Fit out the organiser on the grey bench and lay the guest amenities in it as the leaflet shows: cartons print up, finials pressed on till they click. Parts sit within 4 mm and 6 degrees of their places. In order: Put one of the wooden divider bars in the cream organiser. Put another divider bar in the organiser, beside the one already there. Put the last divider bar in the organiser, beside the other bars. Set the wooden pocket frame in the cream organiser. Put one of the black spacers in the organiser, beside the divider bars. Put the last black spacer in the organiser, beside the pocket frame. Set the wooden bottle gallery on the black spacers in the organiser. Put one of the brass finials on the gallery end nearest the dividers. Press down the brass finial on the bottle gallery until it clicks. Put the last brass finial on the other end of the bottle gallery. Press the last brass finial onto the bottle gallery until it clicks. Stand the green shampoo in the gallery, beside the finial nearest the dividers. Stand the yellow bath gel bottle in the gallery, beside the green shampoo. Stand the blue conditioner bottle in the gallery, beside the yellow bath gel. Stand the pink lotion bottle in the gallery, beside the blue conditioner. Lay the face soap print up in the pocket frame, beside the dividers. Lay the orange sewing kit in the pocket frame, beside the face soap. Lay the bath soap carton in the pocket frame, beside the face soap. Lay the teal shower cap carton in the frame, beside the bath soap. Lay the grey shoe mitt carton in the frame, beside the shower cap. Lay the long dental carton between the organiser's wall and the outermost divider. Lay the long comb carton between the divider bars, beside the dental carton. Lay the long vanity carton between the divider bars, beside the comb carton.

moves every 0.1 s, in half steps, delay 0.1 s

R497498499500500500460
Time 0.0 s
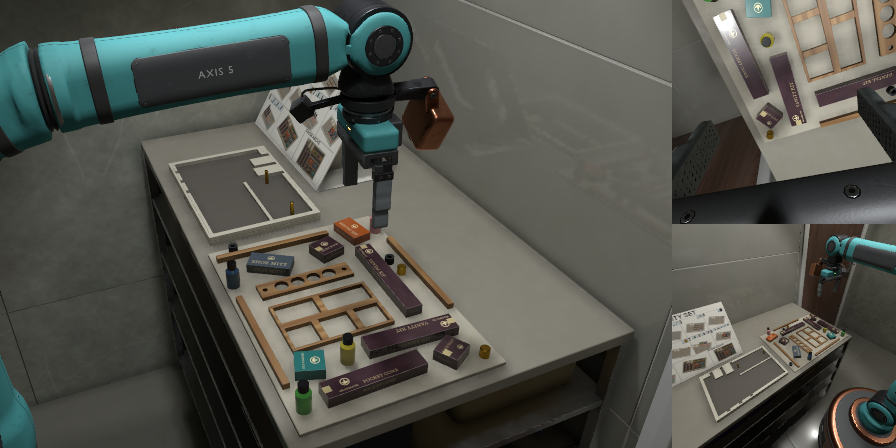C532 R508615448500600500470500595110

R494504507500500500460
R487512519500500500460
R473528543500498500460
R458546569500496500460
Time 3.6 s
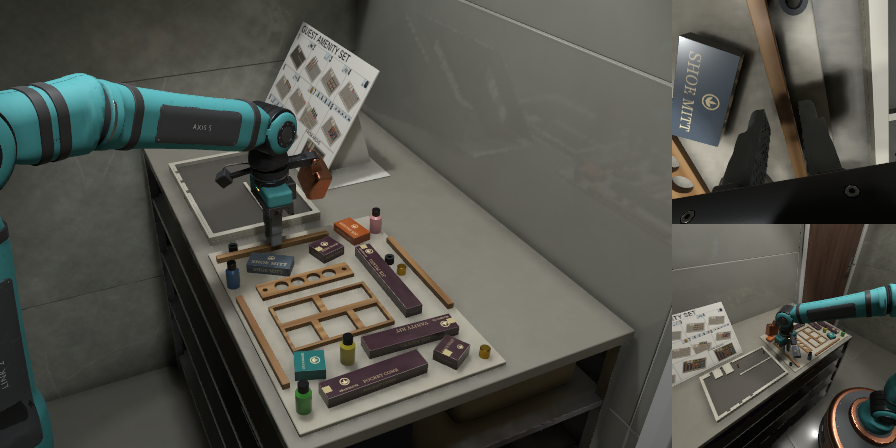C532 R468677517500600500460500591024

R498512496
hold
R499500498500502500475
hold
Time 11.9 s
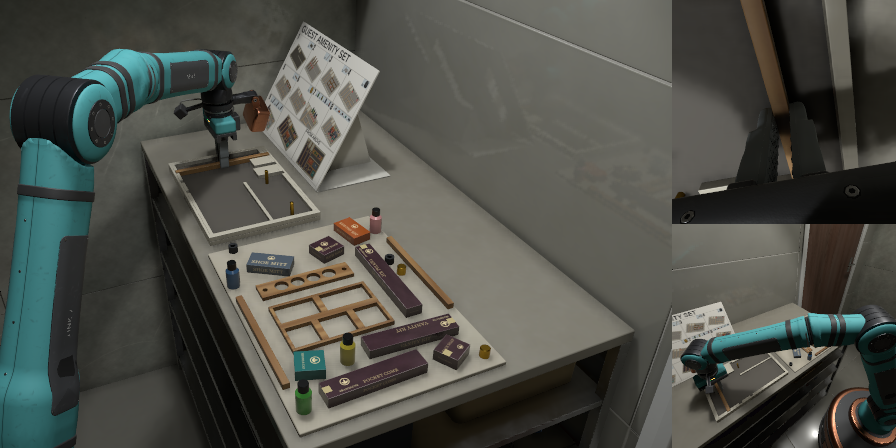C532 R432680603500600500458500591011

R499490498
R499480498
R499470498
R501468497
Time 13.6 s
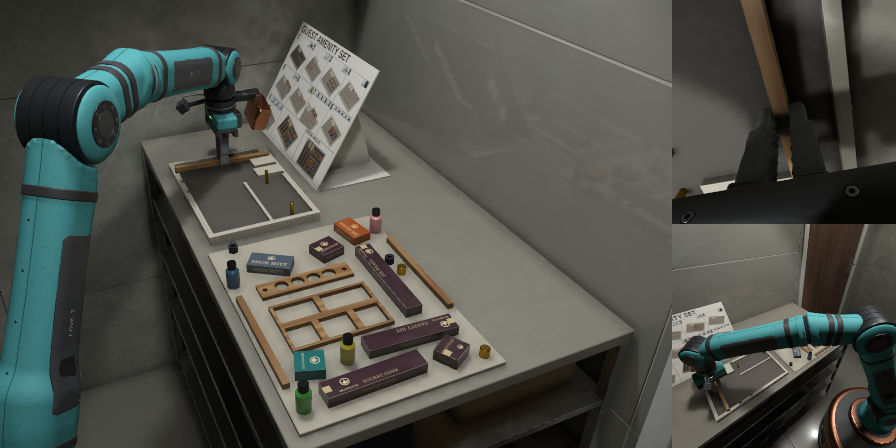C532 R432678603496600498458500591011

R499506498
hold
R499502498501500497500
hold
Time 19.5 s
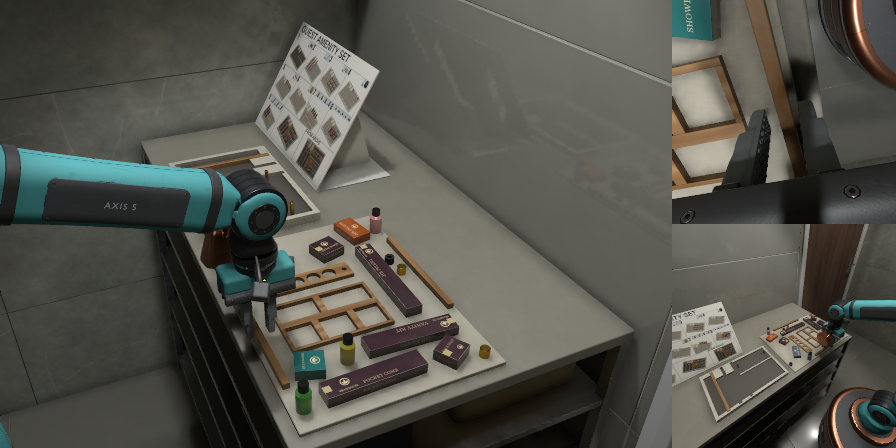C532 R468676451500600500409500458024

R499514498
hold
R497500499502500499476
hold
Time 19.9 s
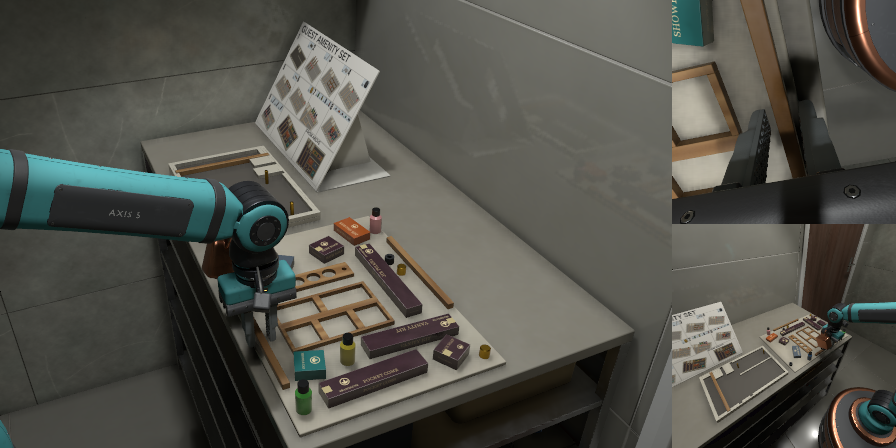C532 R468681451500600500409500458024

hold
hold
R500494500
R500482500
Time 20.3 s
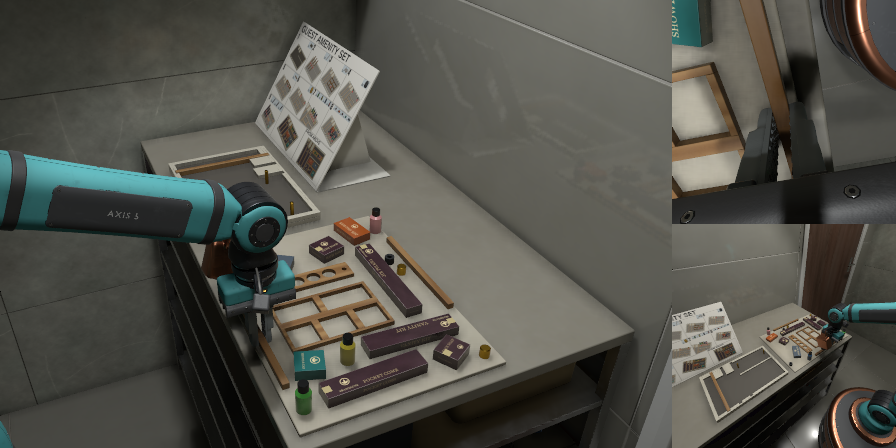C532 R468681451500600501409500458011

R498464501
R497440503
R495424513500504500500
R489424544500514500500
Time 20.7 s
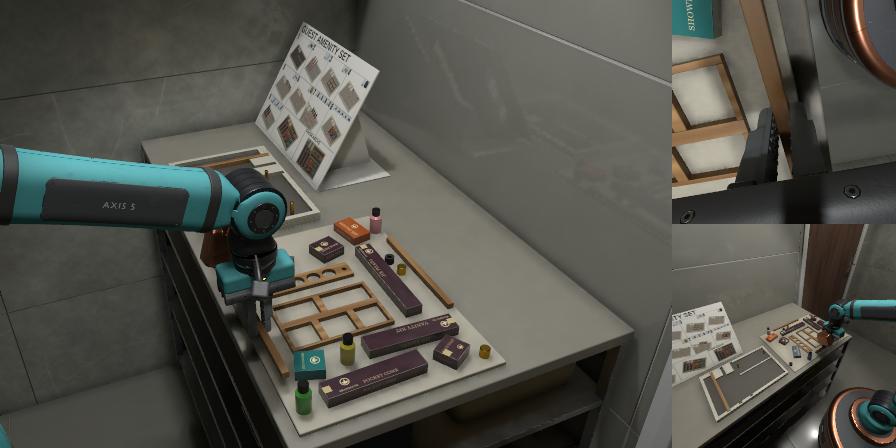C532 R468676451500600501409500458011

R480436579498526501500
R473460612498536501500
R468482635500542500500
R465494644502546499500
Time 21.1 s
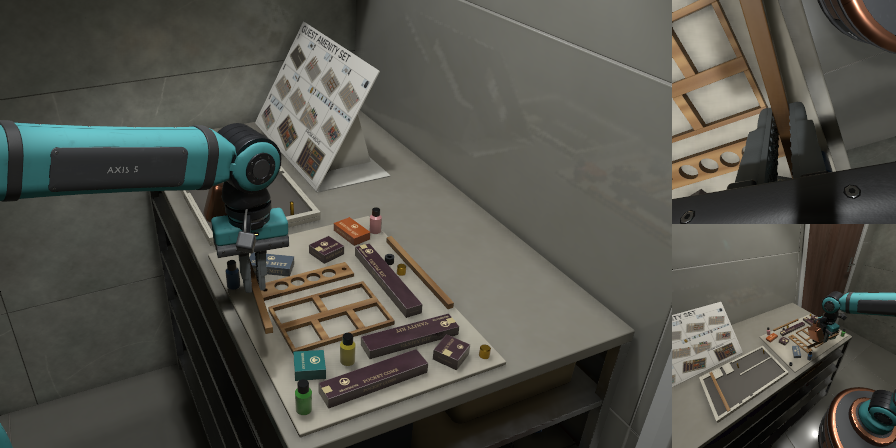C532 R465664466500600499403500475011

R465498649503548501500
R465500649503548501500
R465500649503548501500
R463500648503548501500
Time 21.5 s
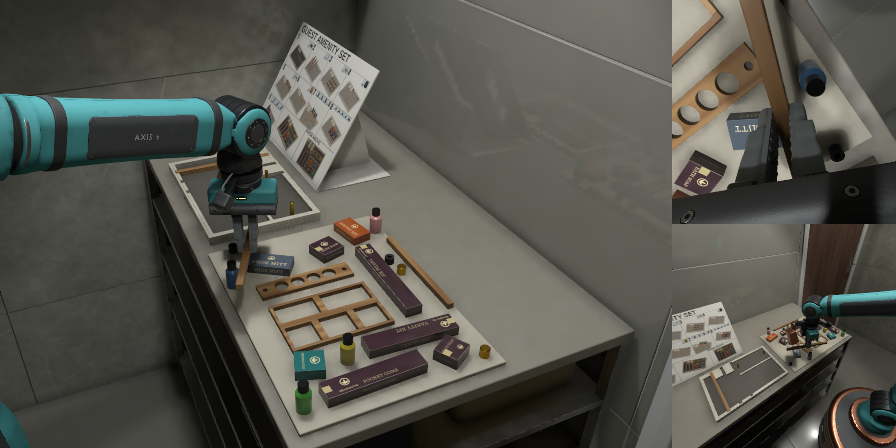C532 R459664493500600499400500504011

R463498648503548501500
R465500649502546499500
R465500649502546499500
R465500649502548499500
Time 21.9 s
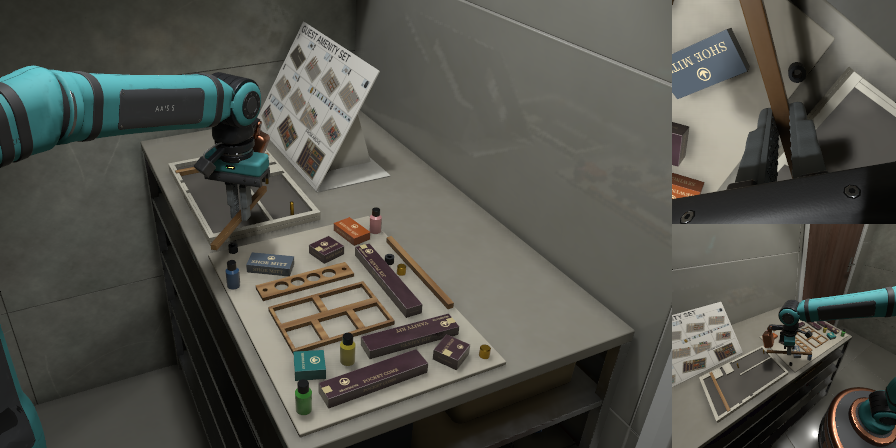C532 R453663520500600499406501534011

R464498647503548501500
R466498646503548501500
R466500646503548501500
R466500646502548499500
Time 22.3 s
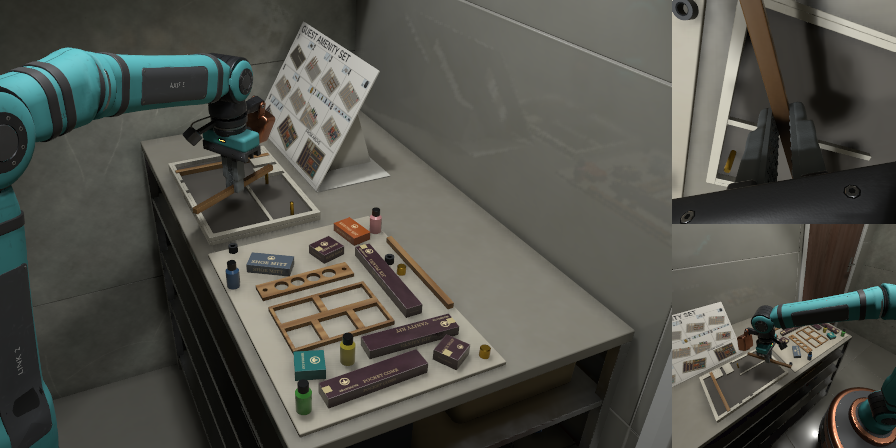C532 R447663547500600499420500560011

R466500646502548499500
R464498647502546499500
R465504644503546501500
R471526627501540502500
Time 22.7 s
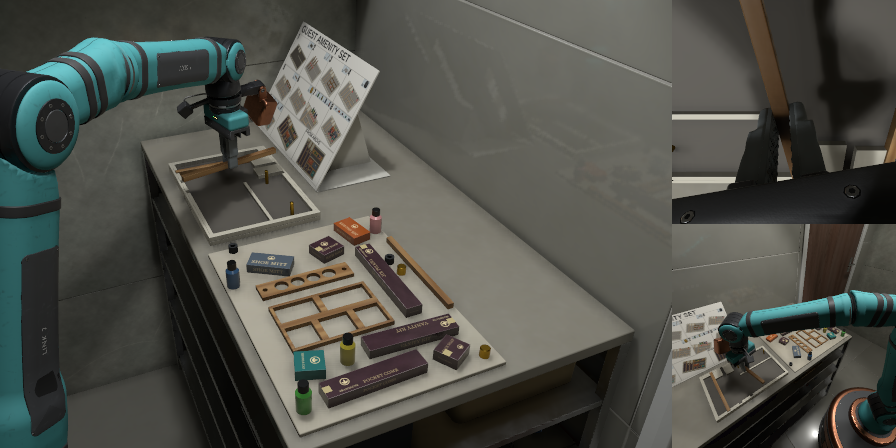C532 R441664574501600500442501581011

R477550602501534502500
R485558561502520499500
R492550526
R497528503502502499500
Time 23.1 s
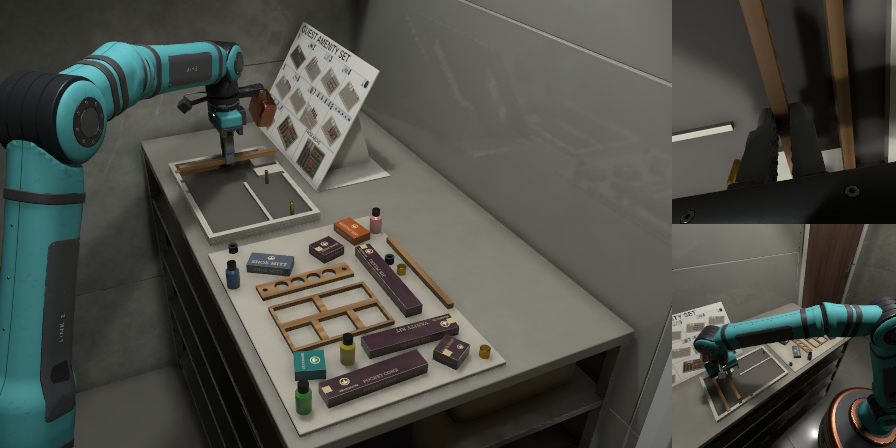C532 R437673592500600499458501591011

hold
hold
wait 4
R500496496
hold
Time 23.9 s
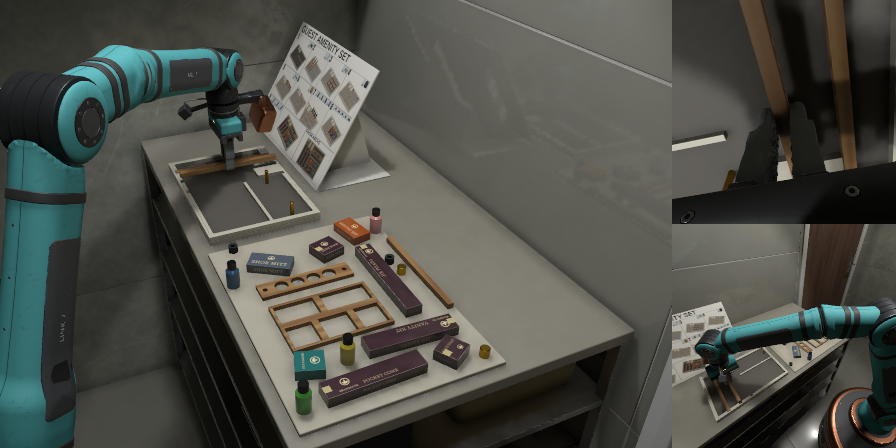C532 R437675592500600500458500591011

hold
hold
R498500496499500503500
R496504495497500508500
R497508497
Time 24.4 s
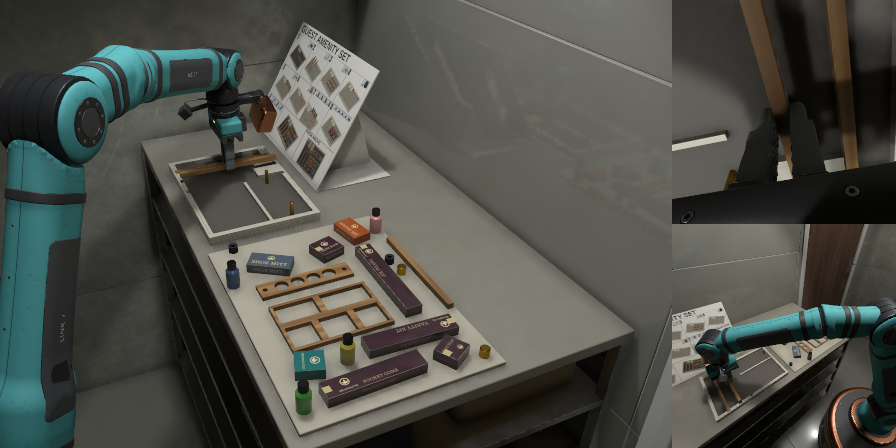C532 R437675591500600500458500591011

R499510498
R501508497
R502506499
R502506499501500497500
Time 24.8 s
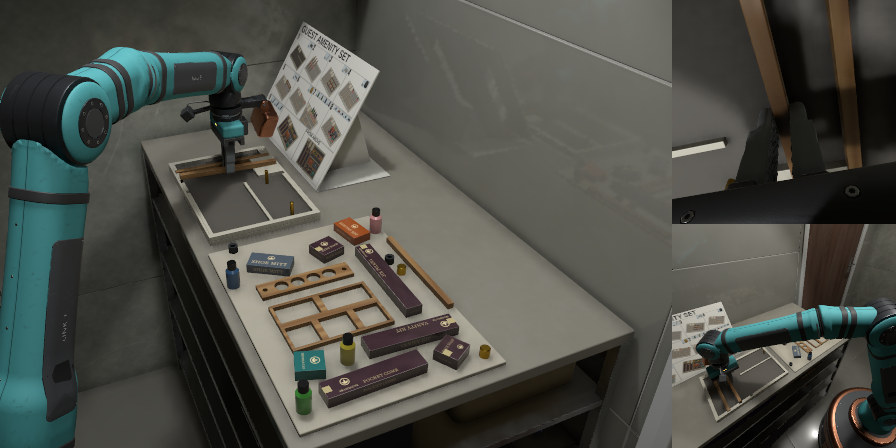C532 R437677591497600498458500591011

R502506499502500495500
R499506498504500494500
R499506498502500495500
R498504496
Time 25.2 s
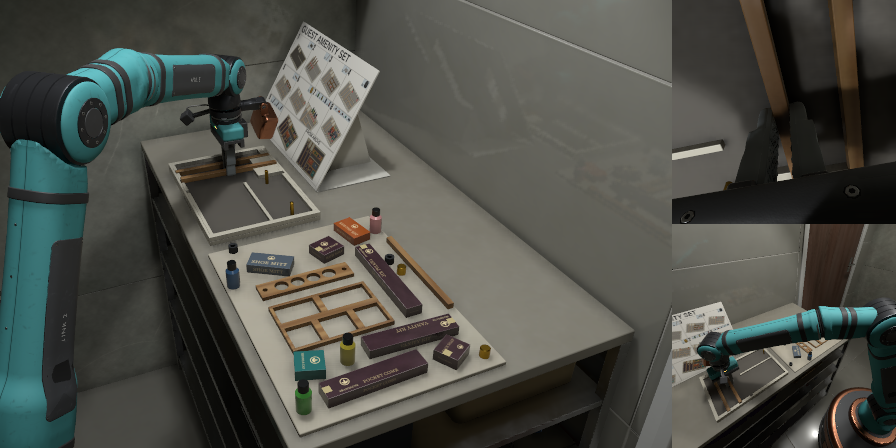C532 R437679591499600499458500591011

R498502496
R498500496
hold
hold
R499498498502500499510
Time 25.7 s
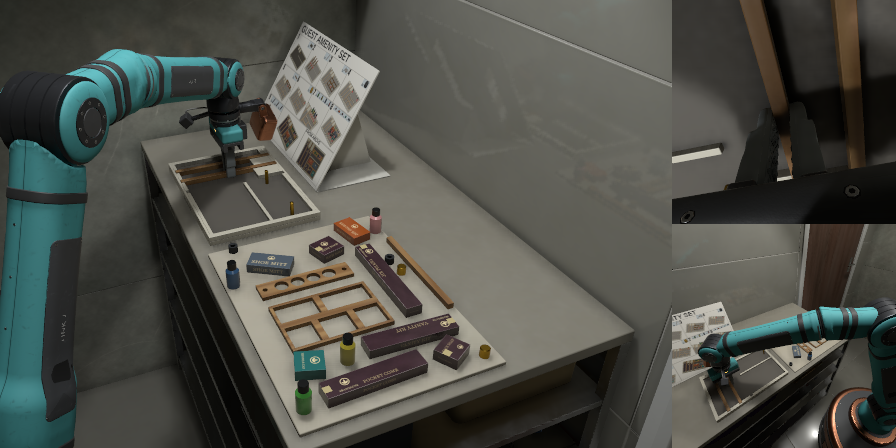C532 R437680591500600500458500591011

R499498498502500499506
hold
hold
R499486498
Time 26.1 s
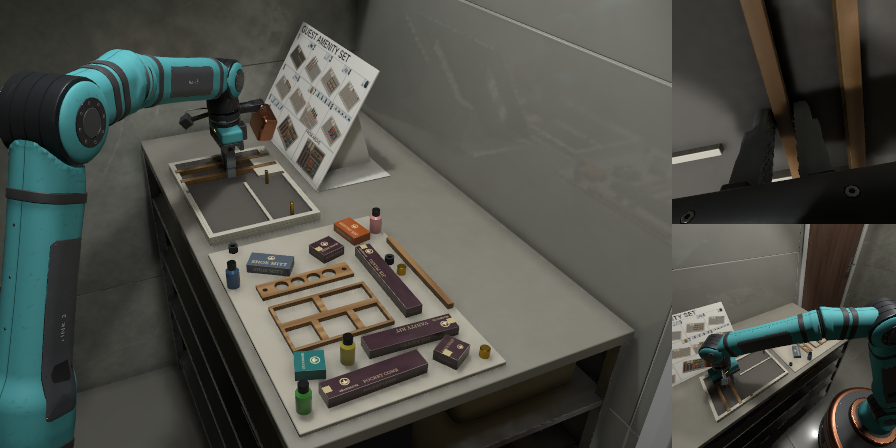C532 R437680591500600500458500591017

R499472498
R507452490500494500500
R522438475500480500500
R545438454500460500500
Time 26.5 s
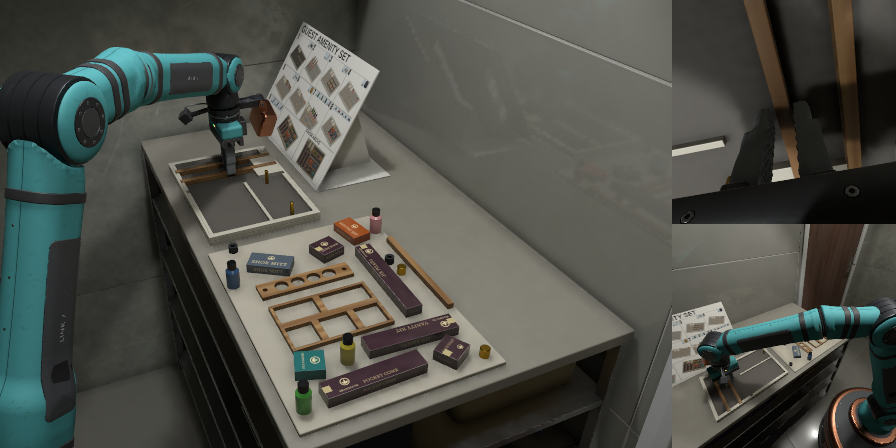C532 R437677591500600500457500590017

R570450430500440500500
R588470411500428500507
R600484399500422500500
R603492396499424498500
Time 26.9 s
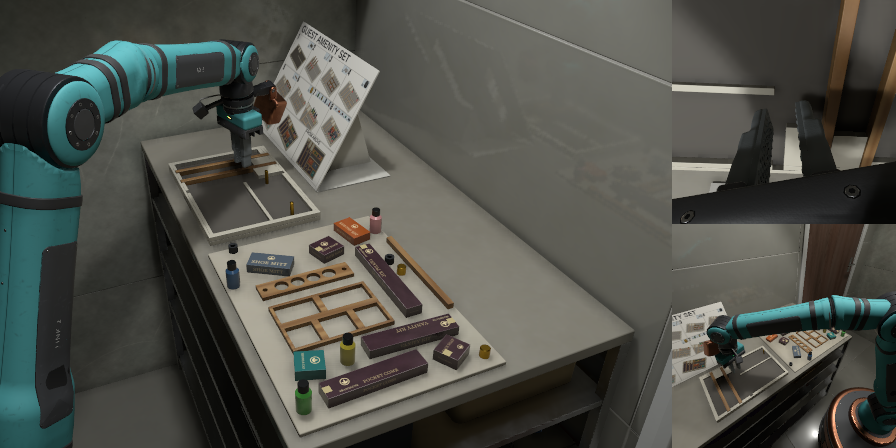C532 R449668580500600501430500572024

R604494395499432498500
R606494394499442498500
R605494392499452498500
R605496392499462498500
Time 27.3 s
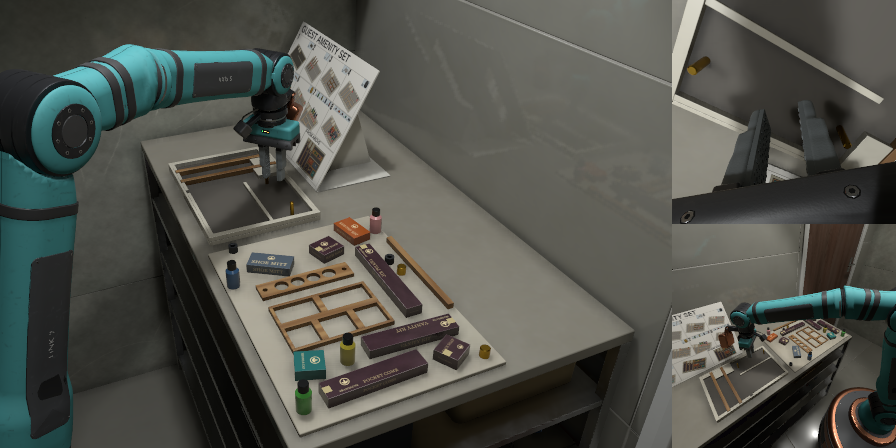C532 R468667561500600501406500535024

R605496392498470501500
R606496394498474501500
R606496394499476498500
R606496394499478498500
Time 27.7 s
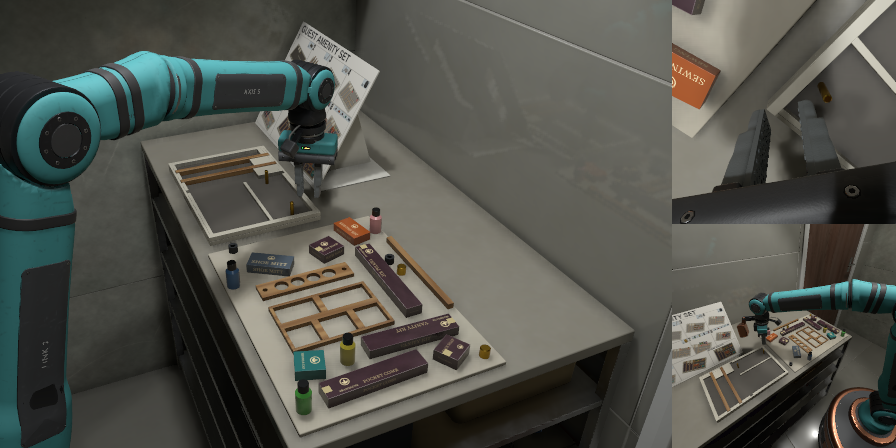C532 R487667542499600501401499514024

R605496392499476498500
R606498394497474499500
R608500393499470498500
R609500395499466498500
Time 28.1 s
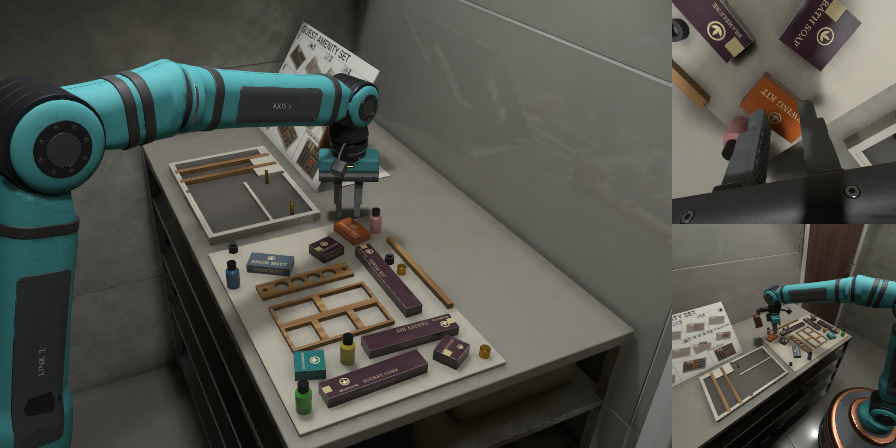C532 R507667523500600501400500498024

R609500395499462498500
R606506398497460499500
R601514403497462499500
R583522422497468499500
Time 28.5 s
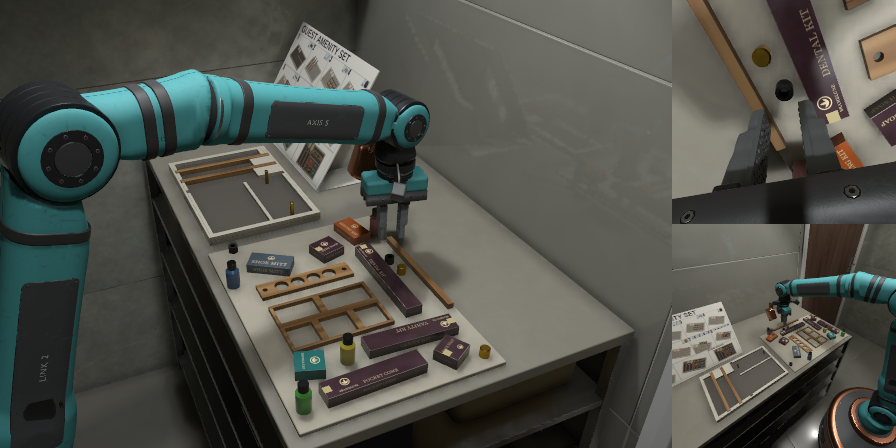C532 R527667504500600501403500475024

R555528447500478500500
R527526473
R509516490499496498500
hold
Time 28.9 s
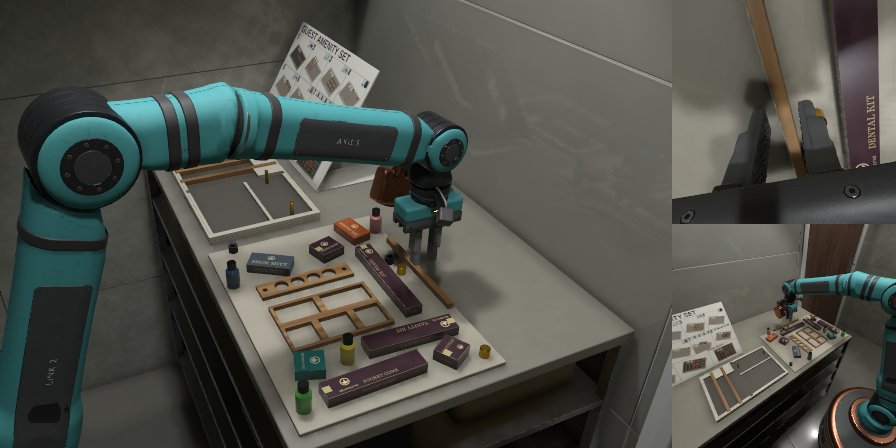C532 R538672493499600501408500460024

hold
hold
hold
R499512498
R499526498
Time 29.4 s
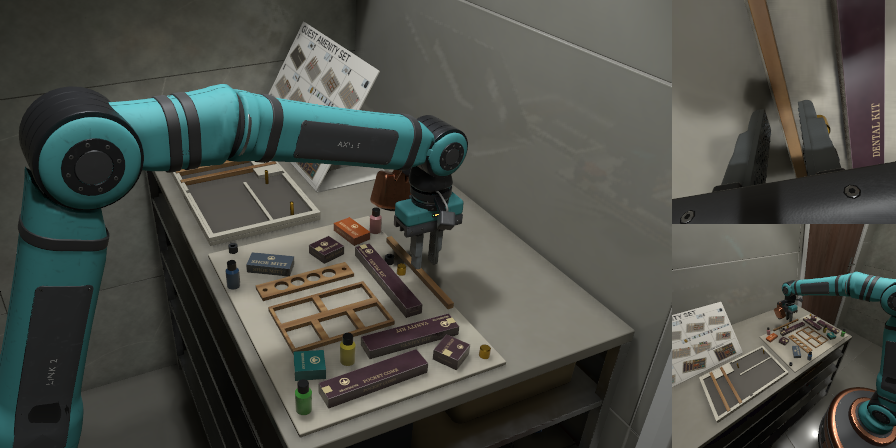C532 R539673493500600500409500460024

R500536500
R500536500
R499526498
hold
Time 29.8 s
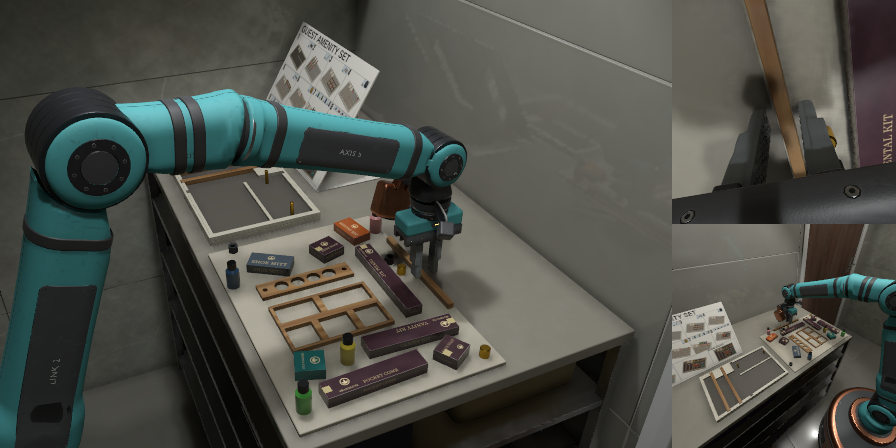C532 R539678493500600500409500460024

R499502498
R499498498500500500476
hold
hold
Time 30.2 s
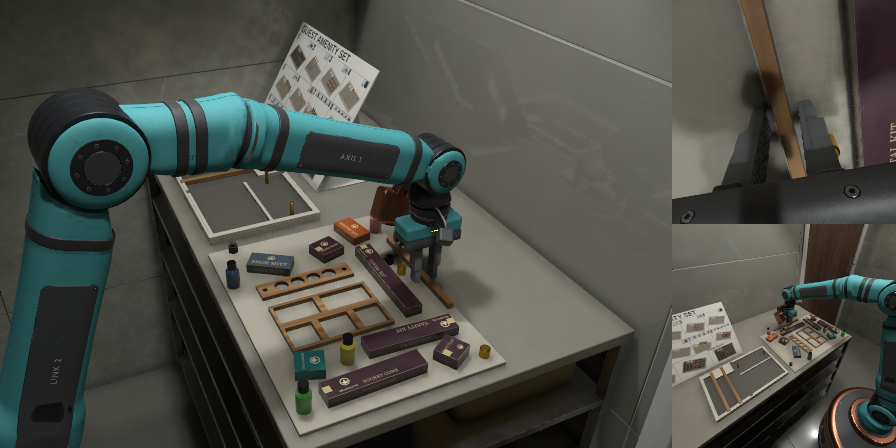C532 R539681493500600500409500460021

hold
R497494499
R497480499
R499464498
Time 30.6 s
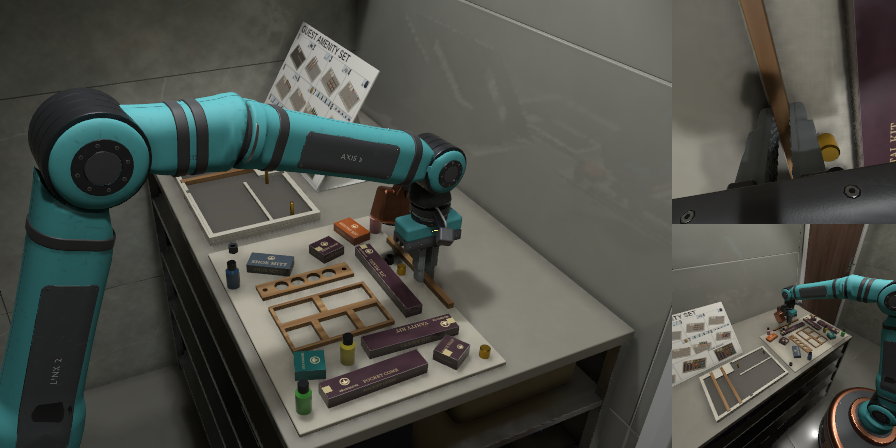C532 R539681493500600500409500460011

R499444498
R499430498
R497420499
R497416499
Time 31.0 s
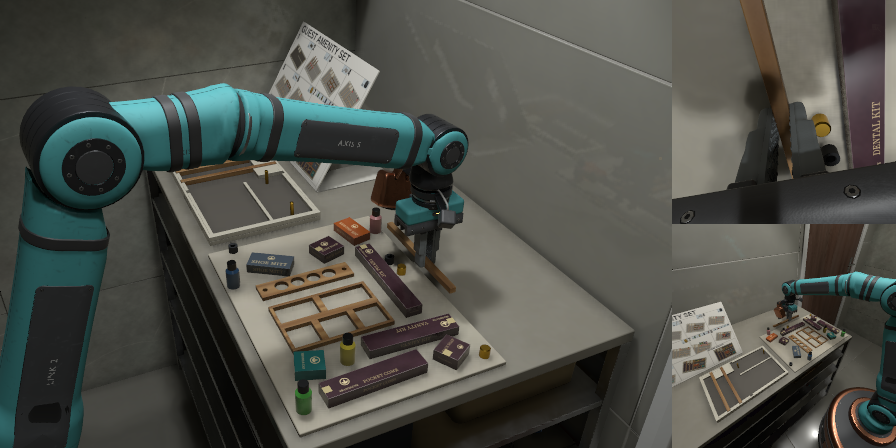C532 R539671493500600500409500460011

R491414504500502500500
R479412512500506500500
R447428534500516500500
R417450559500524500500
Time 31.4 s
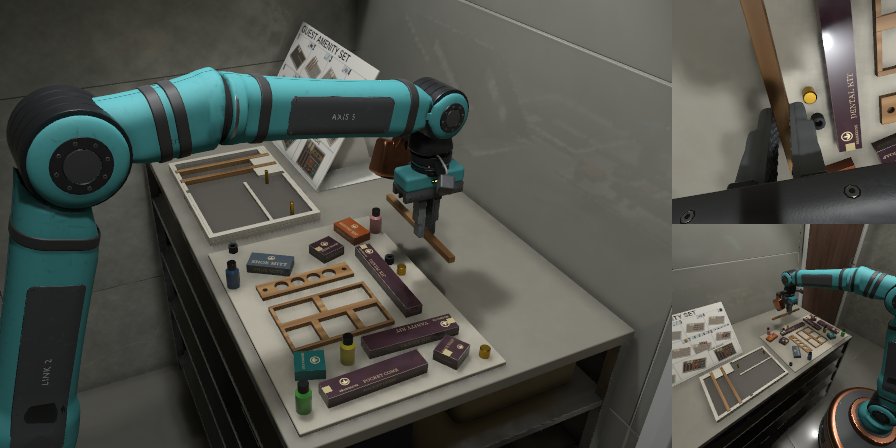C532 R537656495500600500408500462011

R394474577500534500500
R386486583503540501500
R383492587503548501500
R381496587503556501500
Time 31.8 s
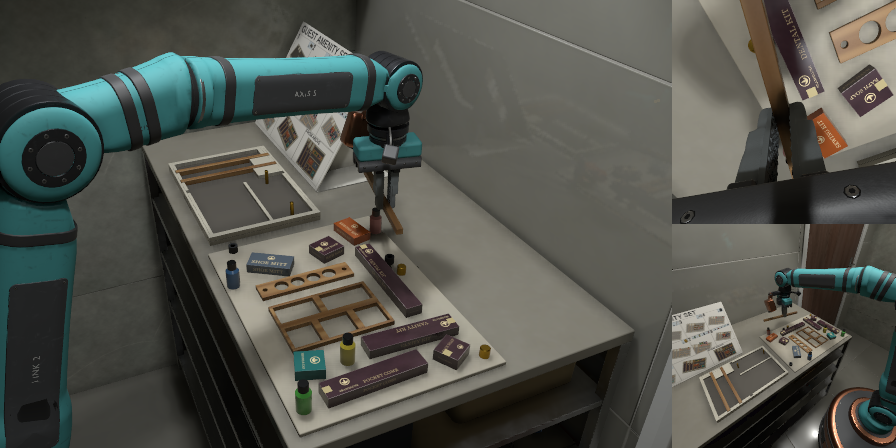C532 R518651509501600500401500483011

R382496589501564502500
R383496591503572501500
R385498592503582501500
R386498594502590499500
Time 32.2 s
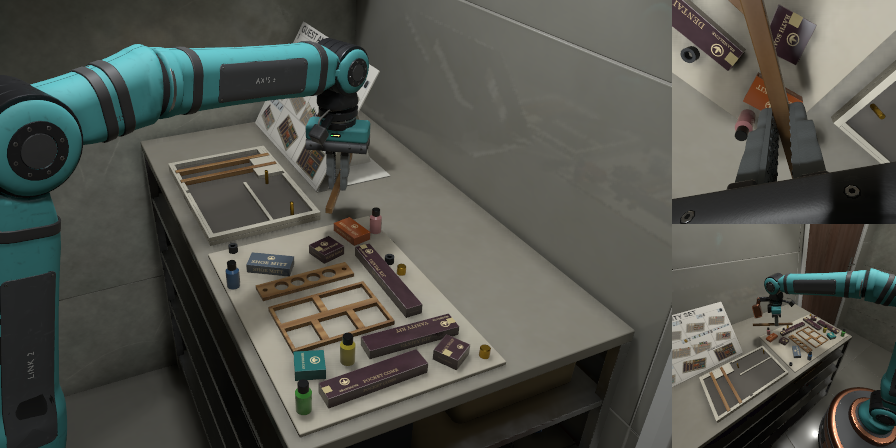C532 R500651523500600499402500518011

R387498596500592500500
R387498596501590502500
R389500595503578501500
R389500595503566501500
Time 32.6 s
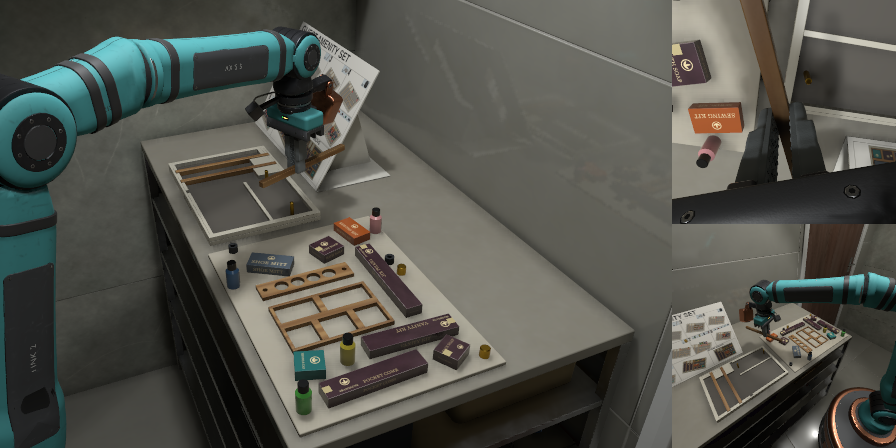C532 R477651543500600499432501573011

R389500595503550501500
R388500598501534502500
R389500595501520502500
R391506594
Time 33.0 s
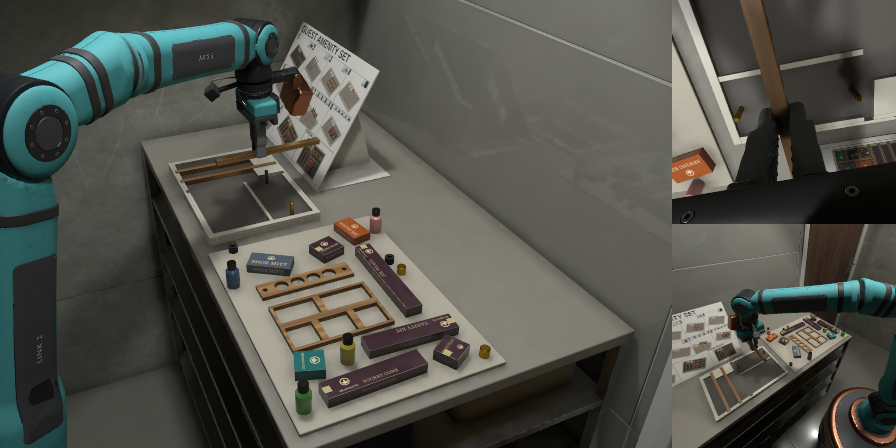C532 R456651561500600500456500590011

R401528583
R418558571
R448592545
R474608520
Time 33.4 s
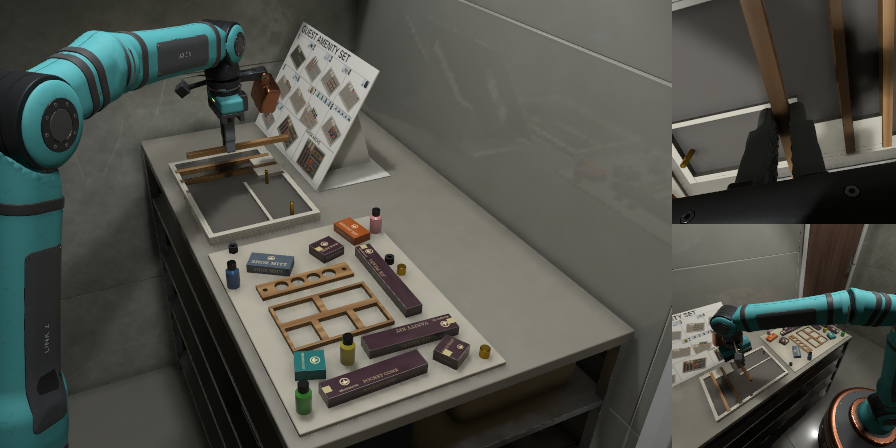C532 R440658576500600500458500591011

R493594503
R497564499
R499532498
R499512498
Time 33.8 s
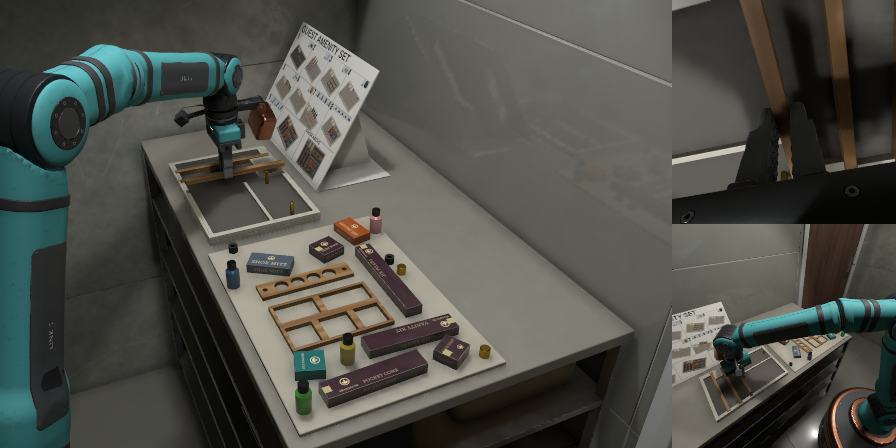C532 R438674578499600500458500591011

hold
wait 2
R497500497499500503500
R496502495496500506500
R496506495496500506500
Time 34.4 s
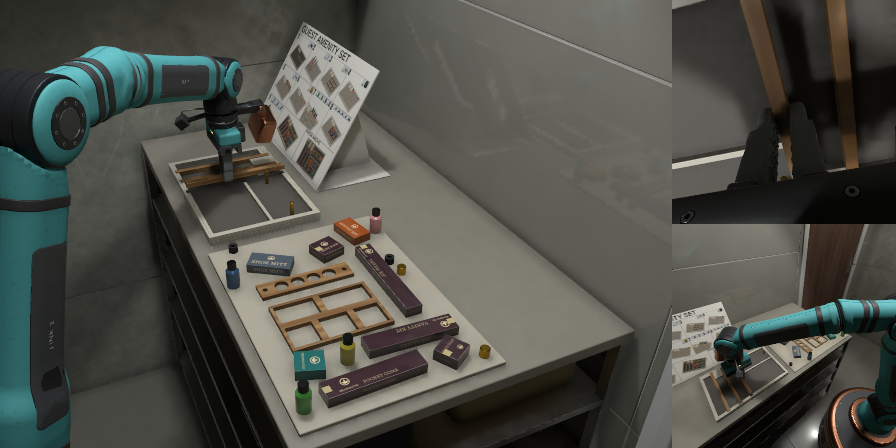C532 R438675578499600500458500591011

R498508496
R501508497
R502506499
R502506499501500497500
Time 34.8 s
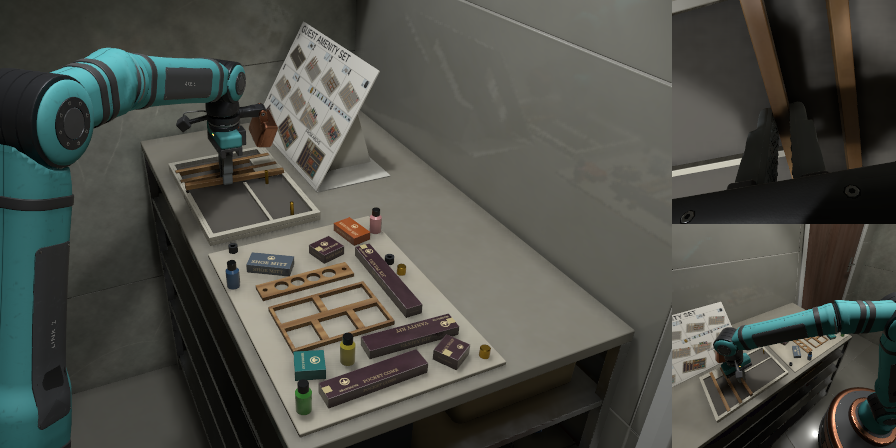C532 R437677578496600498458500591011

R500506500503500497500
R499508498504500494500
R499508498
R499506498
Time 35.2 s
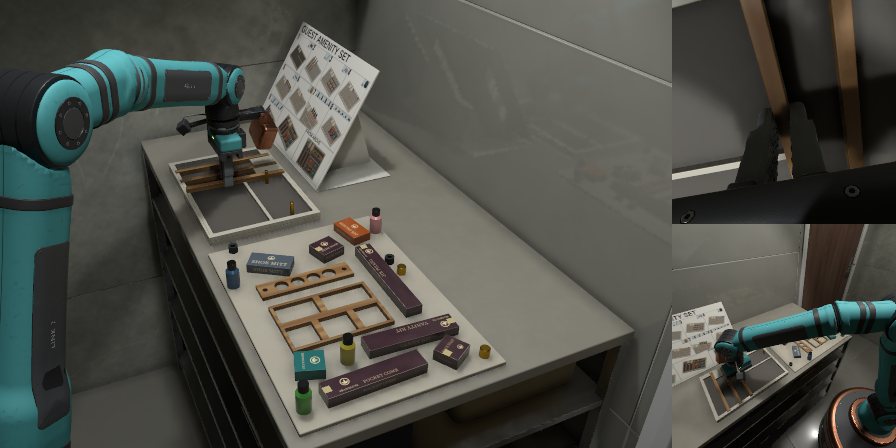C532 R438679578498600499458500591011

hold
R498500496
hold
R499498498500500500500
